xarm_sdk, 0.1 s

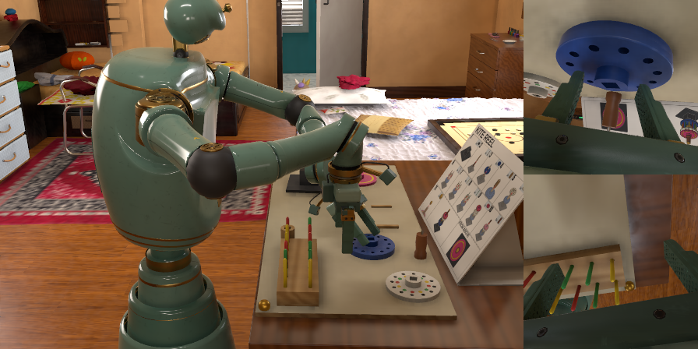R 461 -348 180, -1 -1 -100, 6 -100 1, 110. L 544 -90 48, 58 -33 -74, 50 87 0, 57. Base. Camera 381 -1464 730, -7 93 -35, 100 7 -3
right.set_servo_cartesian([460.6, -348.4, 179.6, 179.7, 0.3, 3.3])
right.set_gripper_position(850)
left.set_servo_cartesian([543.5, -89.5, 48.3, -180.0, 41.9, 150.1])
left.set_gripper_position(441)
base.move(0.0, 0.0, 0.0)

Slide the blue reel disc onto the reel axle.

right.set_servo_cartesian([460.6, -348.3, 179.8, 179.7, 0.3, 3.3])
left.set_servo_cartesian([548.2, -92.4, 42.7, -179.9, 42.0, 150.1])
